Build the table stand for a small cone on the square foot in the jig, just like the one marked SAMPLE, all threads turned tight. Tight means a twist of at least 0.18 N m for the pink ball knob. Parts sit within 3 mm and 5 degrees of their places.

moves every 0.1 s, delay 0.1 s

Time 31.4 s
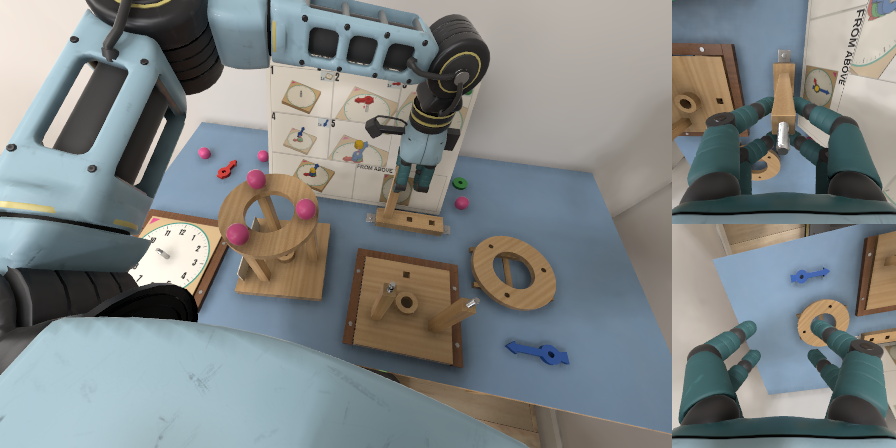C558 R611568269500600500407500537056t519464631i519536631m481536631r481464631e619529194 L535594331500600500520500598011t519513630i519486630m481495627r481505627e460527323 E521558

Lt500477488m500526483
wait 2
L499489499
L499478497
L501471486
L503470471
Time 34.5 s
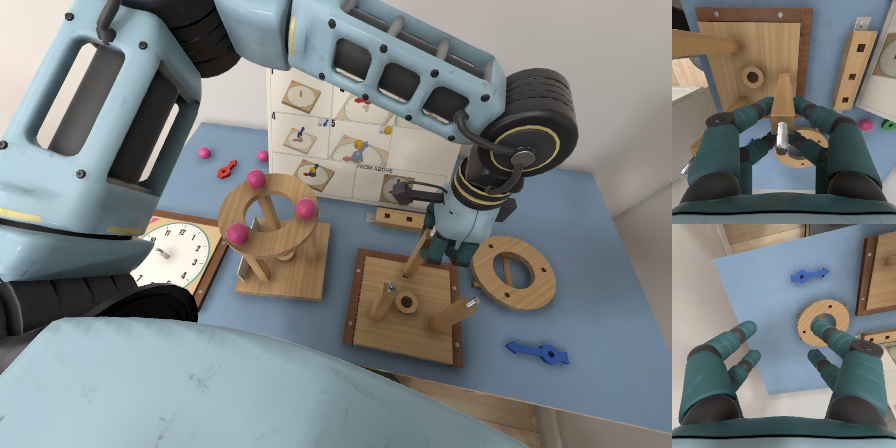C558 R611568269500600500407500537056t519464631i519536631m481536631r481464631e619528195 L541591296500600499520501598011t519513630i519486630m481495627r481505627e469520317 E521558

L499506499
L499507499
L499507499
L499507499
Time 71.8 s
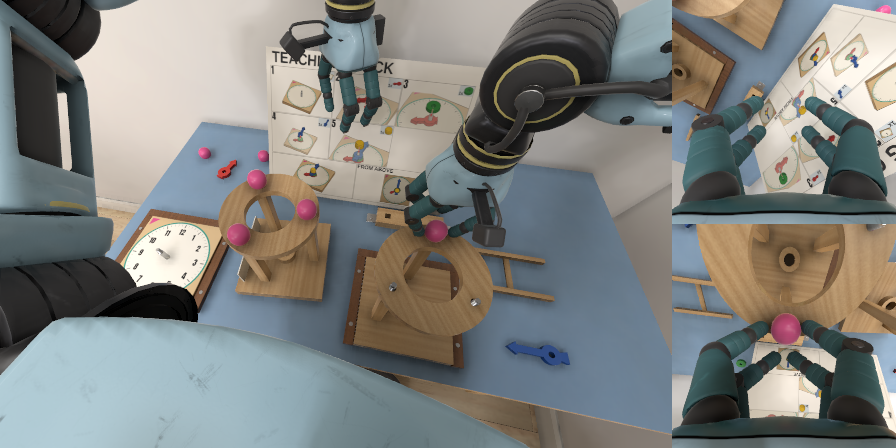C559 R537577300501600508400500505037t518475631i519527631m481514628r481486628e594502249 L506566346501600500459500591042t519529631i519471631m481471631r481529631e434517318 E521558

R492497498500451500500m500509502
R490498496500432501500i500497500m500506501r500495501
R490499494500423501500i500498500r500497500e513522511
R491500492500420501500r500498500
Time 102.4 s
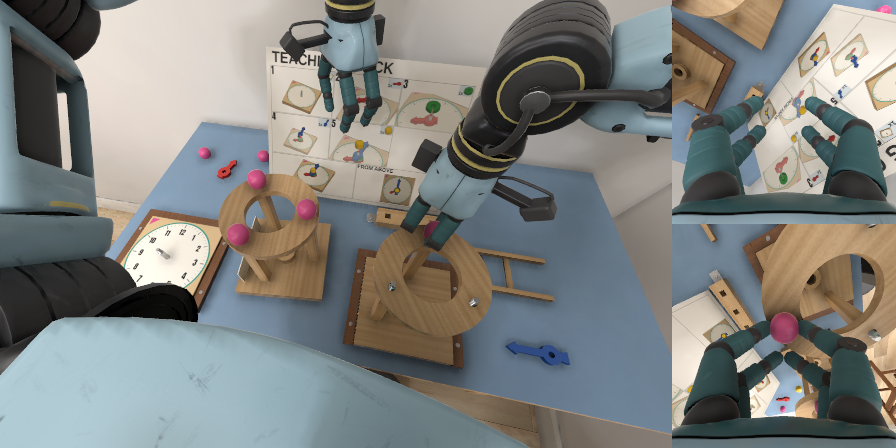C559 R533578299493600505443500418022t519481631i519519631m481505626r481494626e599511253 L506566346501600500459500591042t519529631i519471631m481471631r481529631e434517318 E521558

R501500500500511500500
R501500500500512500500
R501500500500511500500
hold
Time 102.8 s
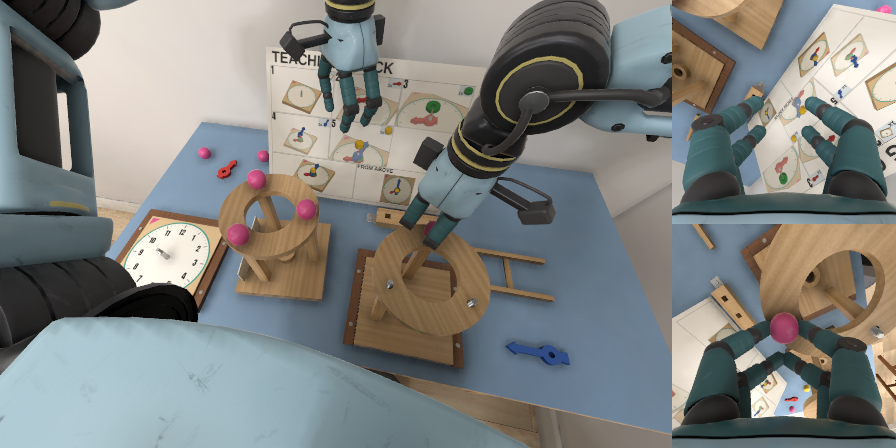C559 R533578299494600505434500425022t518482630i519519631m481504625r481494626e599510253 L506566346501600500459500591042t519529631i519471631m481471631r481529631e434517318 E521558

hold
hold
hold
hold
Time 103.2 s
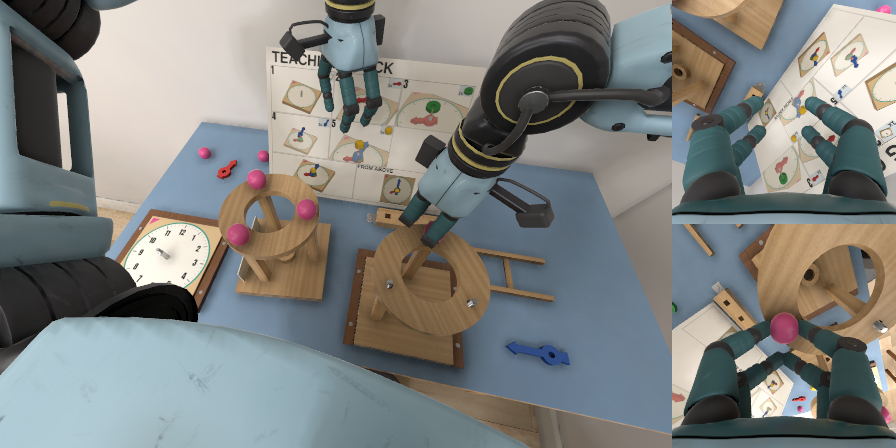C559 R533578299494600506431500428022t518482630i519519631m481504625r481494626e599510253 L506566346501600500459500591042t519529631i519471631m481471631r481529631e434517318 E521558

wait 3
R499500498501497500500
R498500498501492500500
R498500498500488500500
R498500498500487500500t500520491i500470485m500484490r500517490
R499499498500490500500t500507498i500489496m500494497r500506497
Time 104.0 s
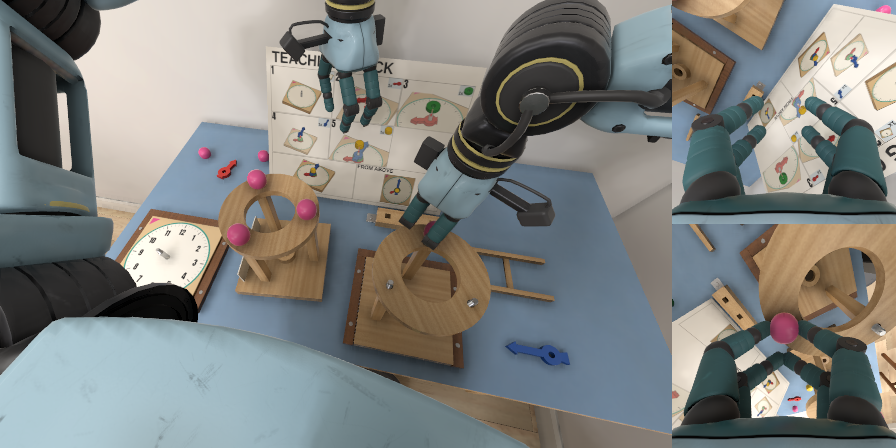C559 R533578299494600506436500423021t518482630i519519631m481504625r481494626e599511253 L506566346501600500459500591042t519529631i519471631m481471631r481529631e434517318 E521558

Rt500499500i500501500m500501500r500499500
Rt500497500i500503500m500503500r500497500
Rt500495500i500505500m500505500r500495500
R500499499500499500500t500490500i500509500m500515503r500486503
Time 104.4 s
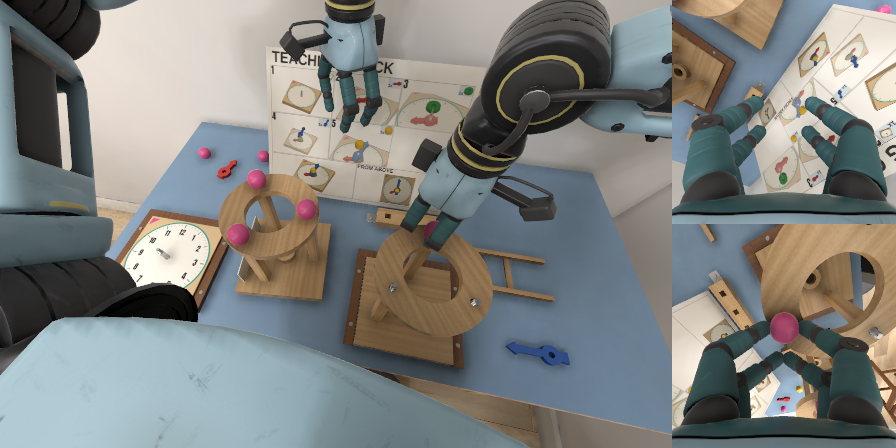C559 R533578299493600505443500418026t518479631i519522631m481506626r481492626e599512254 L506566346501600500459500591042t519529631i519471631m481471631r481529631e434517318 E521558

Ri500507500m500517504r500484504
R500499499500499500500t500496500i500503500m500516504r500485504
hold
Rm500506501r500494501
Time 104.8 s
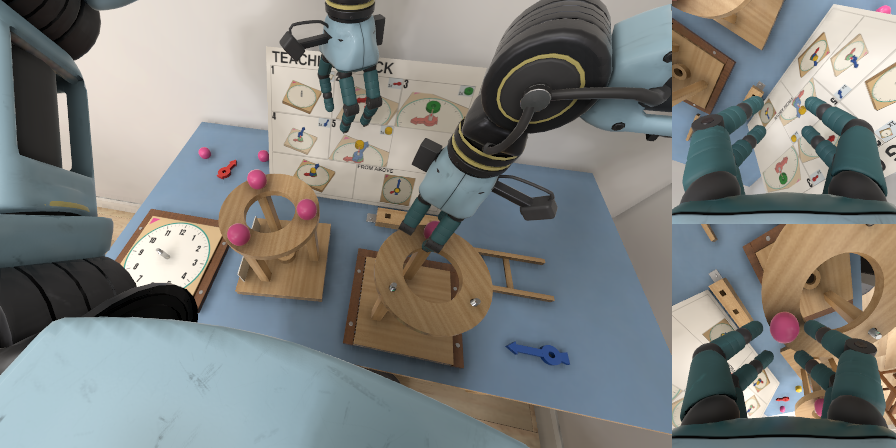C559 R533578299493600505443500418042t518471631i519529631m481521629r481478630e599512254 L506566346501600500459500591042t519529631i519471631m481471631r481529631e434517318 E521558

hold
hold
R500485499 L494495497
R502470500500502500500 L487491494
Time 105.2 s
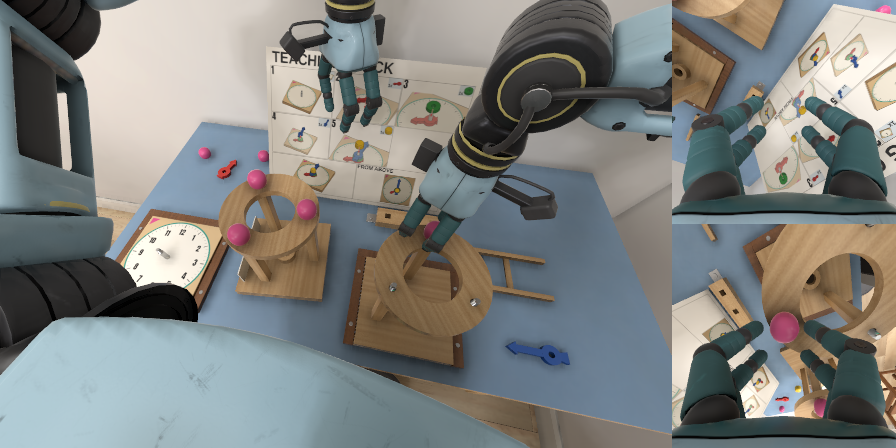C559 R533578299493600505444500417041t518471631i519528631m481527630r481473631e599512254 L506566346501600500459500591042t519529631i519471631m481471631r481529631e434517318 E521558

R510453503499507499500 L471490488500501500500
R522446507499513499500 L456492483500502499500
R539451512497520498500 L442497480500505498500
R553462517497525498500e510494480 L433501479499507496500
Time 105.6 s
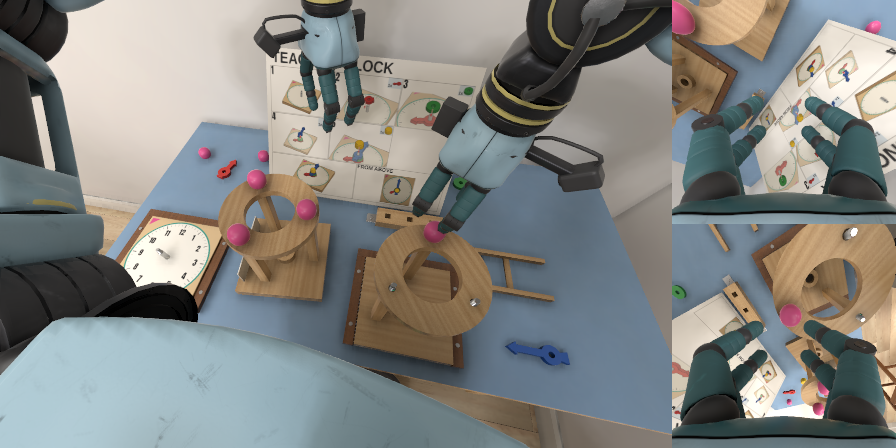C558 R538563301494600505435500424041t518471631i519528631m481527630r481472631e600508249 L495563342502600501461500592042t519529631i519471631m481471631r481529631e423518315 E521558

R564479520496528498500 L429506481499510496500
R570494522497529497500 L427510485499512495500
R573506522497529497500 L426515492499513495500
R574515520498528496500 L428520501500514494500
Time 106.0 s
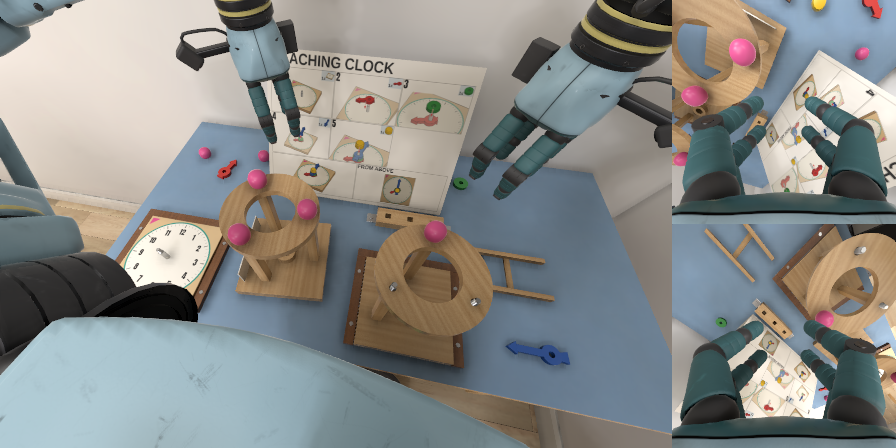C558 R555558306496600502418498443041t518471631i519528631m481527630r481472631e604508245 L476565338507600500470502595042t519529631i519471631m481471631r481529631e407525309 E521558

R573518518498523497500 L433526514500515494500
R571519515499518497500 L442532527500516493500
R561516511 L455537540501516493500
R548513507500506498500 L468541550501515493500
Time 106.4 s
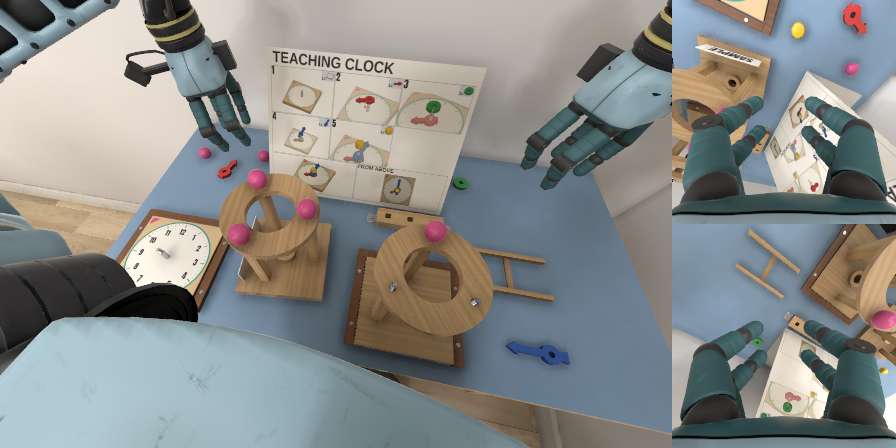C558 R577563312498600500407499464041t518471631i519528631m481527630r481472631e609513242 L457573343515599498485504599042t519529631i519471631m481471631r481529631e392539298 E521558

R530509504 L481543556502515493500
L490544559503514494500e517495522
R506502500 L499545560504514494500e525492530
L505546560504513494500e532493535
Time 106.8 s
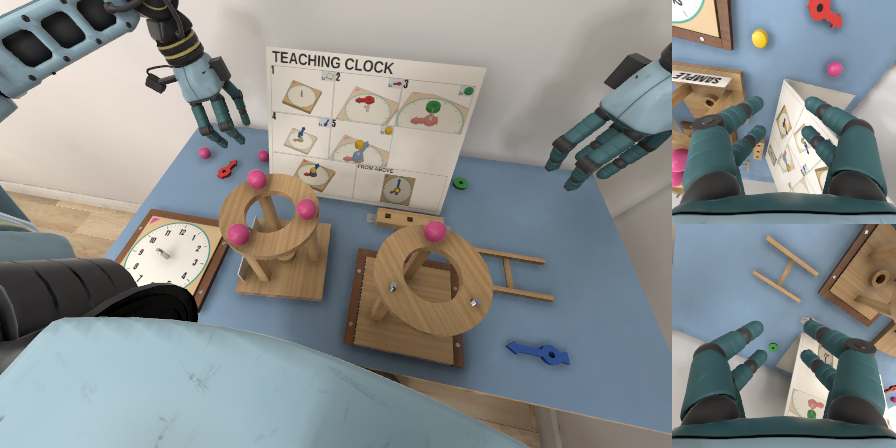C559 R587566313500600500406500467041t518471631i519528631m481527630r481472631e611516240 L451586360523597495502505600042t519529631i519471631m481471631r481529631e393541300 E521558

L510547558505511494500e537498538
L513549553505509495500
L512547542504506497500
L509542529
